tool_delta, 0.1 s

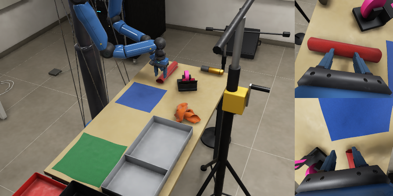R 24 1068 1651, 0 100 0, -89 0 46, 50. L 54 1114 1826, 54 79 -28, -46 1 -89, 60. Base. Camera 1165, -4 60 80, 100 6 0

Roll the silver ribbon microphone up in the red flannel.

R500500500 L495501502500498500500
